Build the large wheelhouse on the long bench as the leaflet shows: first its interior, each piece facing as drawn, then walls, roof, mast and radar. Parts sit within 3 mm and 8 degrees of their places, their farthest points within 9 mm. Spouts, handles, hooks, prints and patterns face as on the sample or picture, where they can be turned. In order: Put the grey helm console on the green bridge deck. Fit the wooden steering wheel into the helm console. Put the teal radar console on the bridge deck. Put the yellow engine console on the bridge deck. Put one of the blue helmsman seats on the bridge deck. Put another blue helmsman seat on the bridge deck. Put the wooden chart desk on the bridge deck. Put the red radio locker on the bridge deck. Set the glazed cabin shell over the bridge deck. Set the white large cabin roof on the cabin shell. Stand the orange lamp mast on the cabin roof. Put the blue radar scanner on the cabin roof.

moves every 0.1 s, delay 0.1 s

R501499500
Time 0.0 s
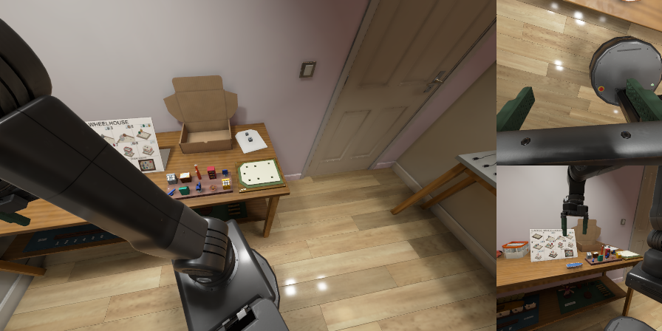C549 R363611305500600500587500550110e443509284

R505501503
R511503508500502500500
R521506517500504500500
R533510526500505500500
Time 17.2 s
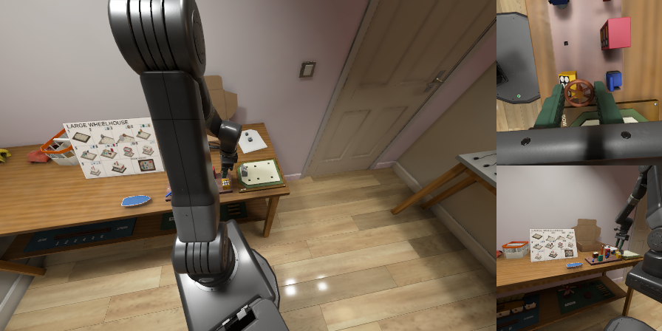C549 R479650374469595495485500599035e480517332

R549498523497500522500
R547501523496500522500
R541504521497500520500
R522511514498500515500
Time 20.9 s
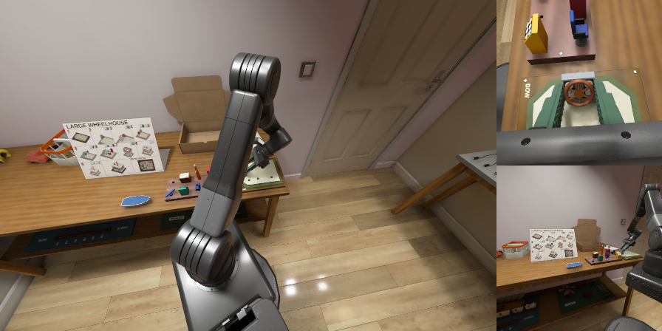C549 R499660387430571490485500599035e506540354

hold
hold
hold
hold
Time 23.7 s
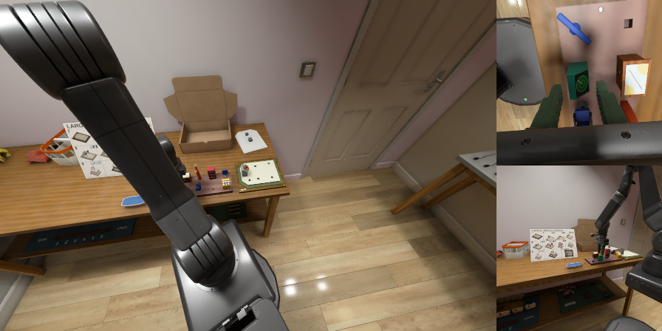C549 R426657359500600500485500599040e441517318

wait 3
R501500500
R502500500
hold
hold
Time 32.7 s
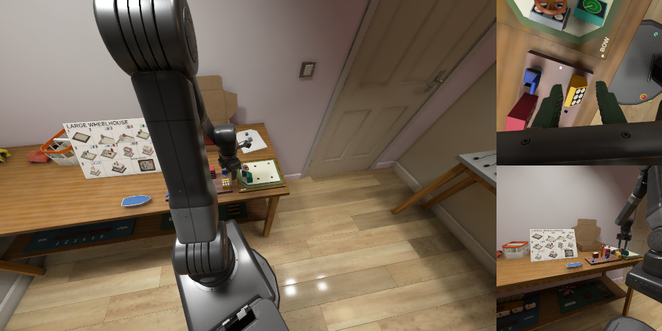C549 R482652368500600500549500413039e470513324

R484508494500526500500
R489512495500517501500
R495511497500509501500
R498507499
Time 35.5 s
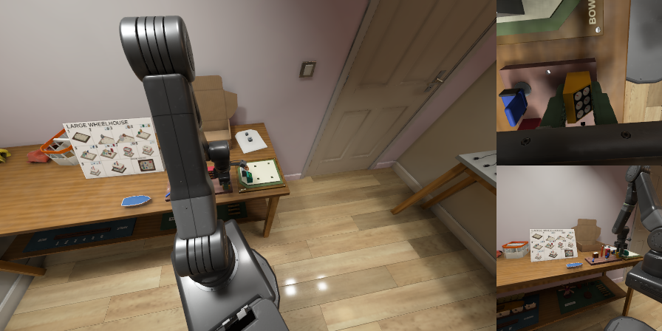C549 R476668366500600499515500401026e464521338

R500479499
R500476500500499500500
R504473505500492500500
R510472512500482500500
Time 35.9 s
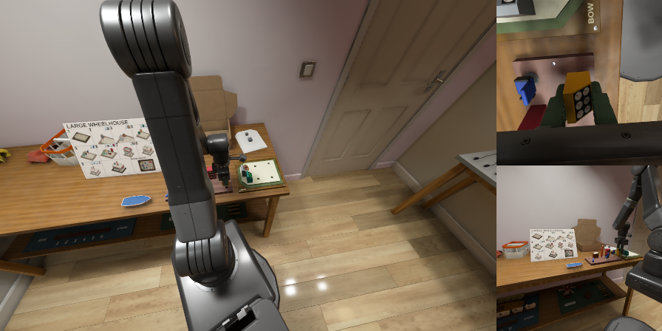C549 R476657367500600500521500402026e466515328

R516476520500472500500
R520481526500464500500
R522484529500460500500
R522486529501459499500
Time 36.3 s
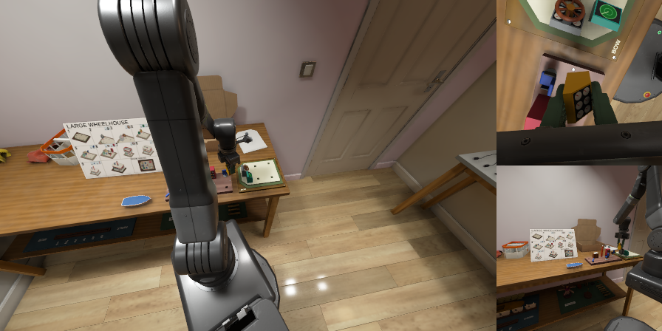C549 R483649376499600499560500420026e470514325

R522487528501459499500
R522488528500459500500
R522492528500459500500
R521500527501461500500
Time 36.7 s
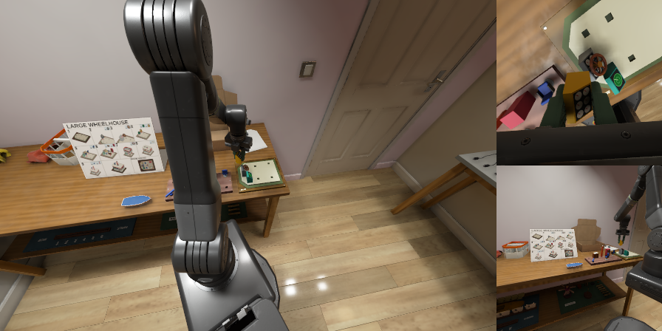C549 R495643391499600500598500479026e475517331

R517522521501469500500
R512542515500478499500
R506543508500487499500
R501533502501495500500
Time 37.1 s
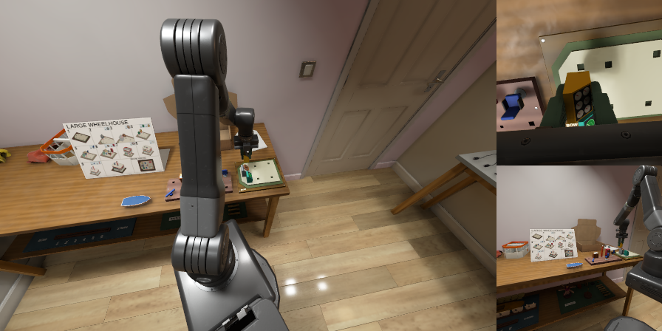C549 R500656398500600499599500513026e478523342

R499520498501499500500
R500510498
R500503499
hold
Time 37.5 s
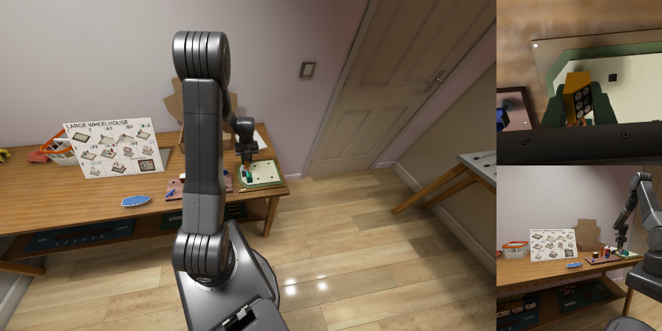C549 R501664398500600500599500515026e479529349

hold
R500503499
R500507499
R499506499
R499505499
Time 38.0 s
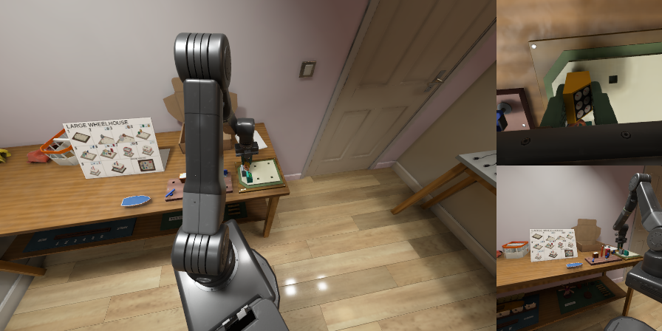C549 R501666398500600500599500515026e480530351

R500506499
R500508499
R499509499
R499508499
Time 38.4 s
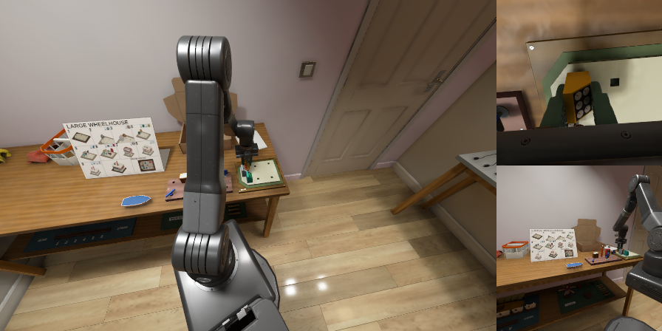C549 R501668398500600500599500515026e480532353

R499508499
hold
hold
R499504499
R499501499500500500510
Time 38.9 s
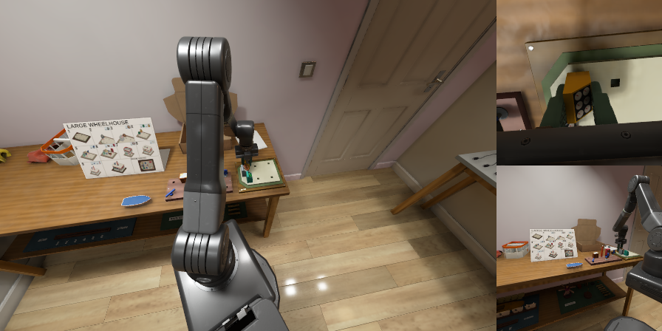C549 R501668399500600500599500515026e480532353

R499500499500500500509
hold
hold
hold
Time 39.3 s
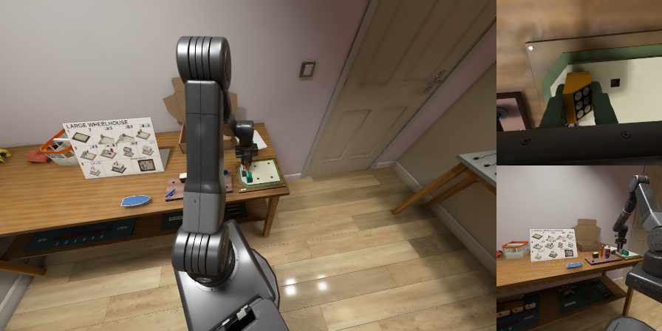C549 R501668398500600499599500515036e479532353

R500499499
R500498499
R500491499
R499482498500501500500
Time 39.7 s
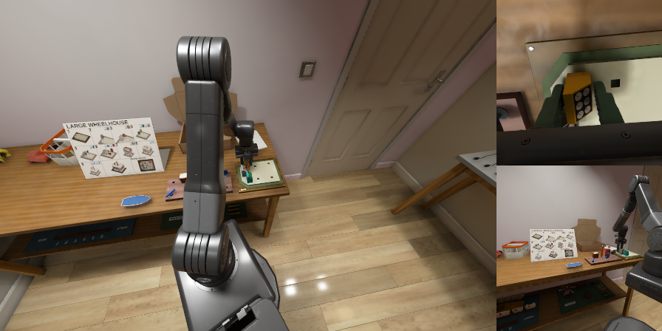C549 R501667398500600499599500515035e479531351

R495470496501504500500
R489463492501508500500
R474469482500520500500
R459481472500531500500
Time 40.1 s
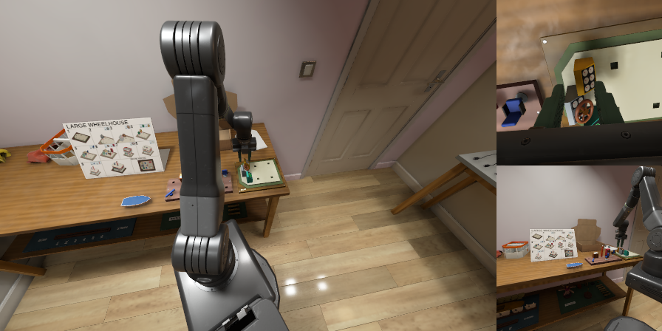C549 R497654396500600500600500504035e477524343

R452488468500537500500
R450490467500539501506
R450492466500540501500
R450492466500540501500
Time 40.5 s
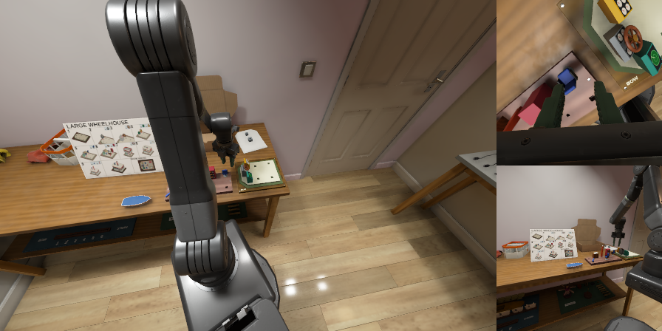C549 R476649382500600500587500450035e468516330

R449492466500540501500
R450494466500539501500
R454500469499536501500
R460507474499532501500
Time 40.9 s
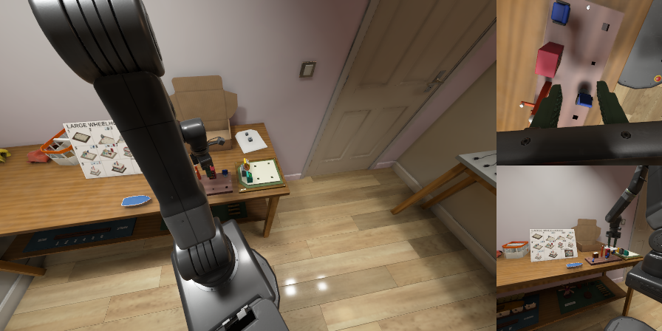C549 R451647366500600500537500407041e457511315

R472516483500522501500
R485522490500512500500
R494518496
R499510499500501501500
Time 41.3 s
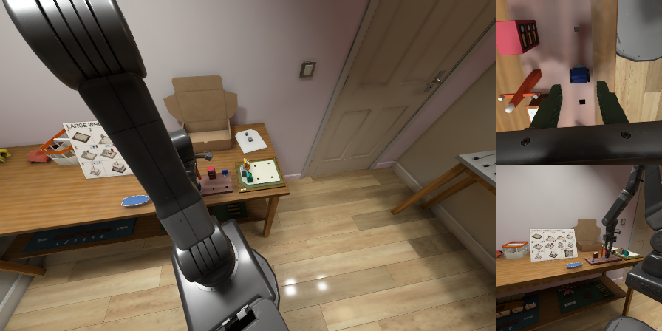C549 R443654361501600500516500401041e451513317

R501504499
R500501499
hold
hold
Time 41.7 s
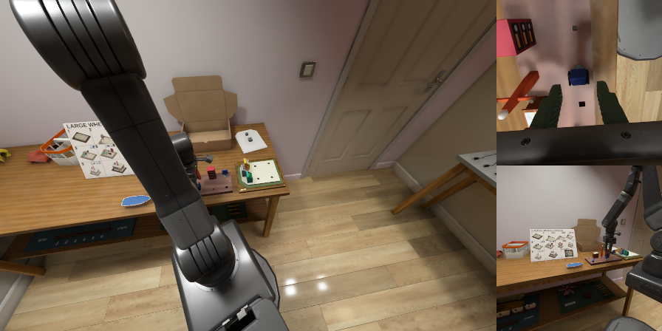C549 R443656361500600500515500401041e450514320

hold
hold
R501500500
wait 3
R500507500
R500516500
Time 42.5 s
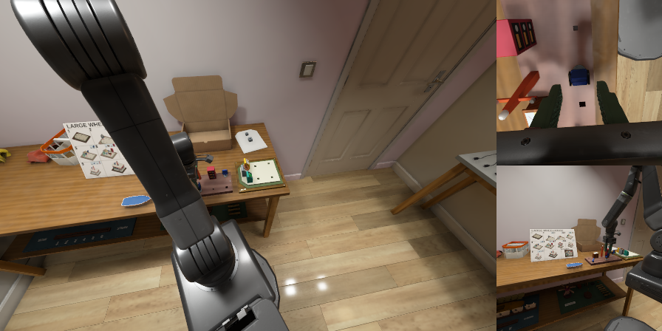C549 R443656361500600500515500401041e449515321

R501521499
R501521499
R500515499
R500508499
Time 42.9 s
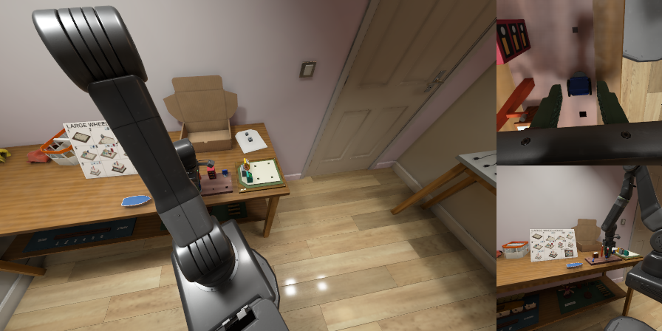C549 R443664361500600500515500401041e445519328

R501503499
hold
hold
R500499499500500500460
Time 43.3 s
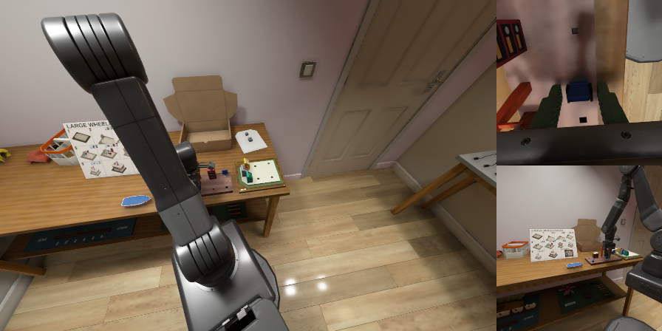C549 R443666361500600500515500401041e444521330

hold
R500500500
hold
hold
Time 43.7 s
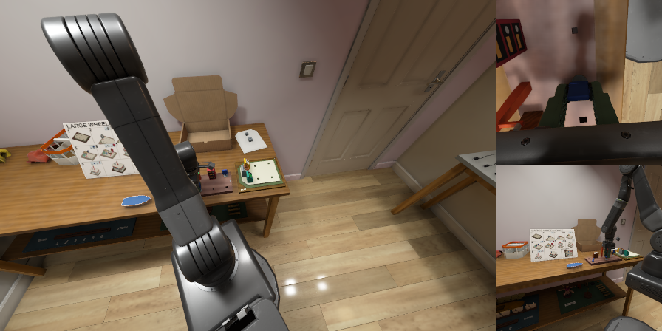C549 R443666361500600500515500401028e444521330

hold
R500493499
R500485499
R501479499
R503476501
R512474506
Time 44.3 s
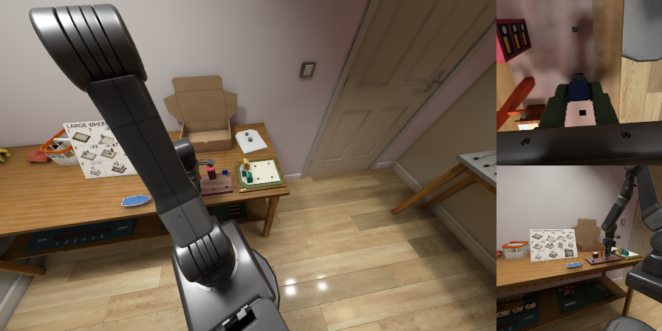C549 R443661361500600500515500401028e447517324

R523473513
R537477521
R547482526
R552486528
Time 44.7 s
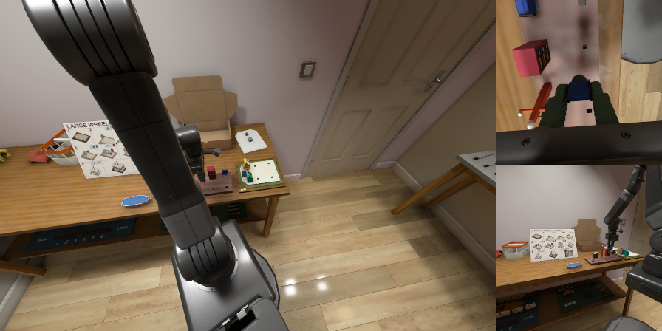C549 R453650367499600500515500401028e457512318

R553488529
R553489530
R554489530
R554489529
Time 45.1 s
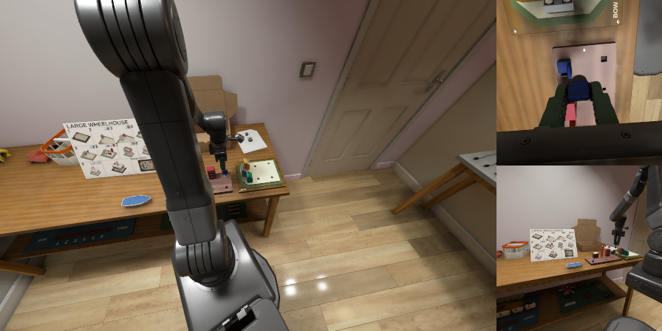C549 R476644380499600500515500401028e468513322

R553491529
R552498529
R549509528
R537527521
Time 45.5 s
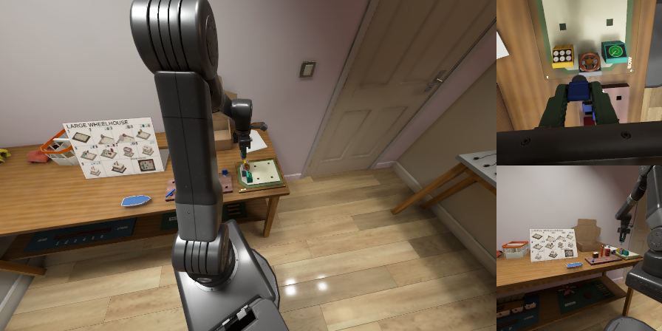C549 R500640393499600500515500401028e478517331

R524541514
R513540507
R505531502
R500520499
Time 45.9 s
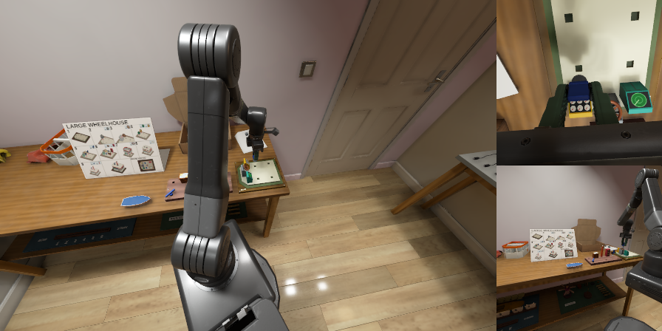C549 R513657399500600500515500401028e486528347

R499511498
hold
R500500499
hold
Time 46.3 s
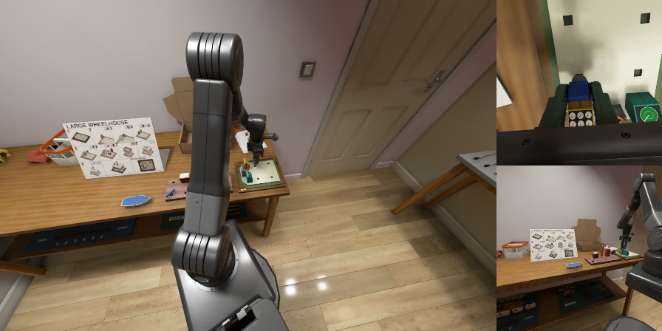C549 R513661400500600500515500401028e486529349

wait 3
R499499498
hold
hold
R499499499
hold
hold
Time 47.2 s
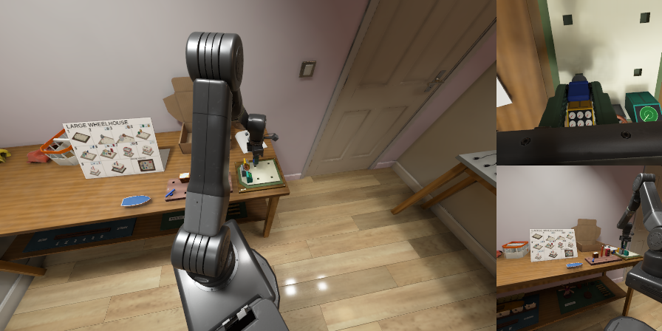C549 R512661399500600500515500401028e486529349

R500503499
R500506499
R500506499
R500505499
R499506499
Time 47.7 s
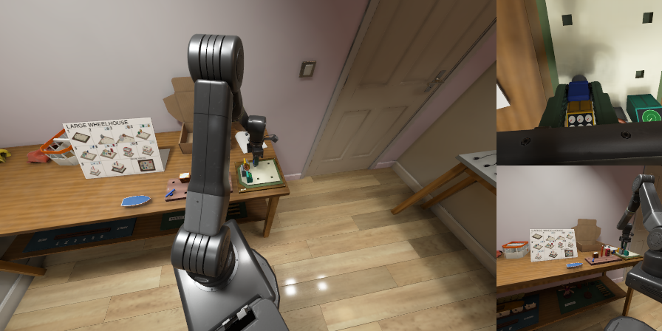C549 R513664399500600500515500401028e486531351

R499507499
R500507499
R499507499
hold
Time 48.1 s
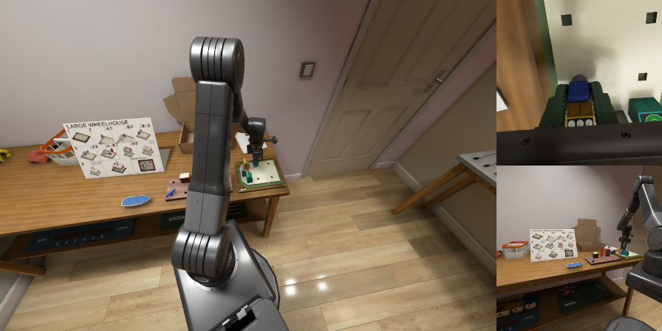C549 R513665400500600500515500401028e487532352

hold
R499504499
R500501499500500501510
R500500499
hold
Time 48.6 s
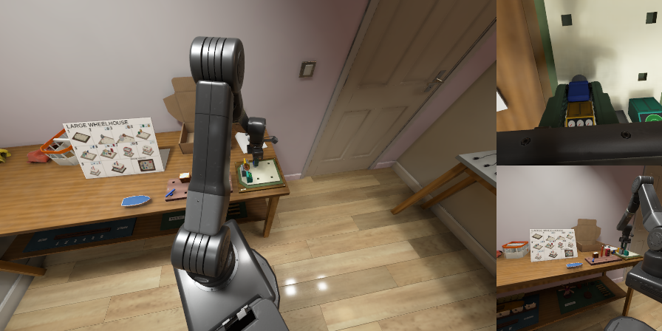C549 R513665400499600500515500401028e487532352

R499500499
R499498499
R499491499
R499484498
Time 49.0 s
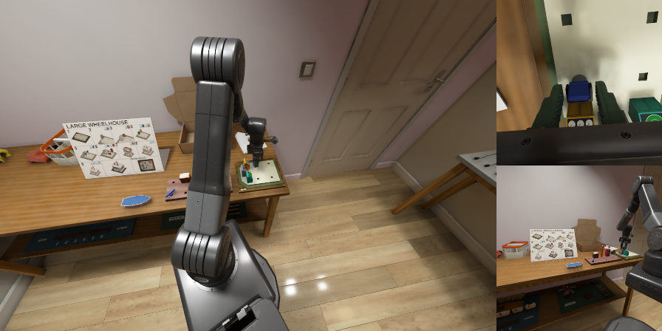C549 R512665399499600500515500401038e487532352

R497473497500497499500
R492467496500491499500
R481473492501480500500
R472484488500469500500
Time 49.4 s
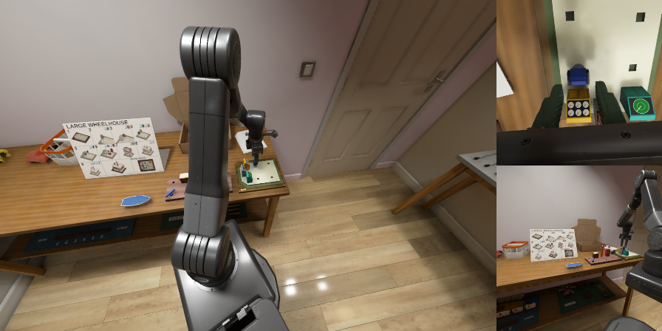C549 R510653398500600500526500403038e483524342

R468492487500464500500
R467497486500463500503
R467498486500463500500
R467498486500463500500
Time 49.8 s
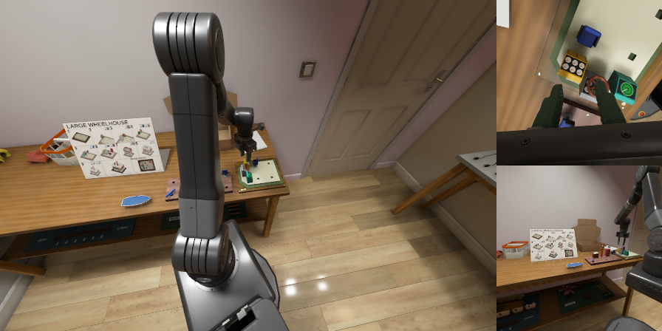C549 R496650393500600500573500431038e475520336

R467498486500463500500
R467499486500463500500
R469501487500465500500
R472504488500468500500
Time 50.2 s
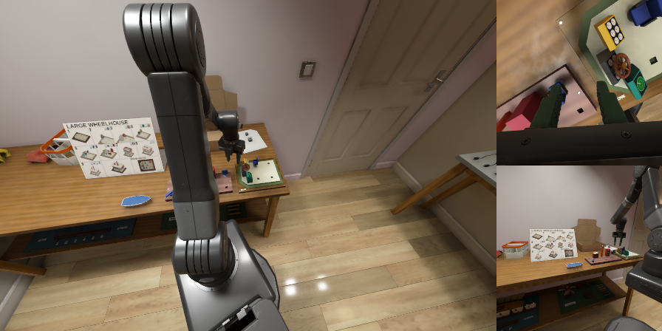C549 R483650388500600500597500475041e470518333

R479508491500476501500
R486512493499485501500
R493511496500492500500
R498507499
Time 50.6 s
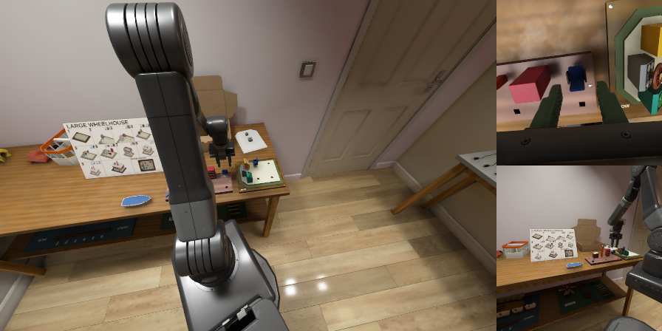C549 R473654384500600500599500513041e465518333

R500503499500500500500
R500500499
hold
hold
R500507499
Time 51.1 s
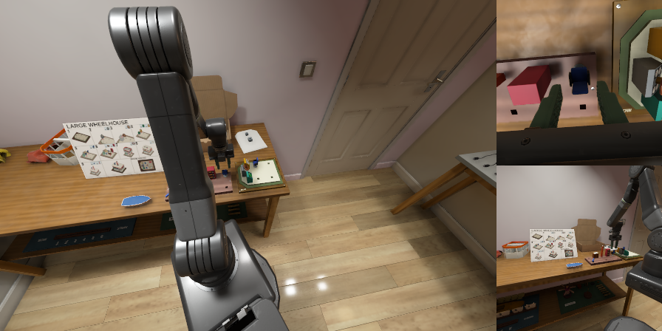C549 R473656384500600500599500515041e464519335

R500515499
R500520499
R500521499
R500516499
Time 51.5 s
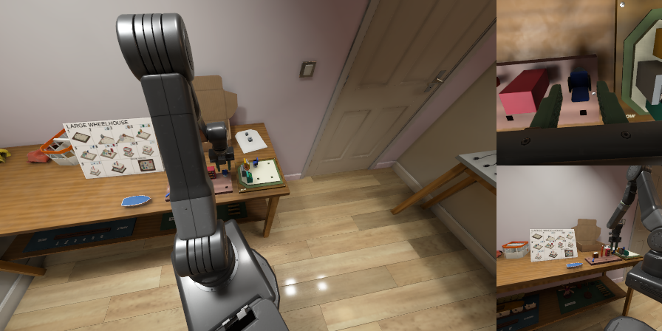C549 R473661384500600500599500515041e463522339

R500508499
R500502499
R500500499
R500500499500501500460
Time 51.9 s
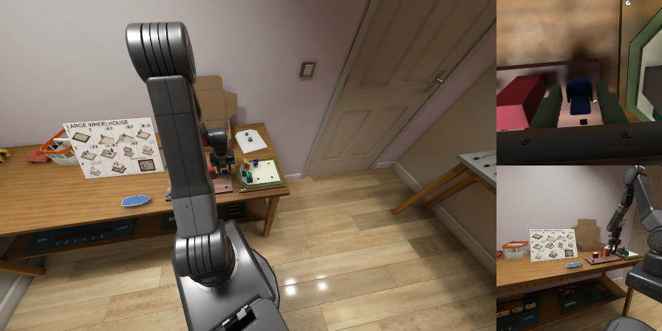C549 R473666384500600500599500515041e463525343

hold
R500499499500500500500
hold
hold
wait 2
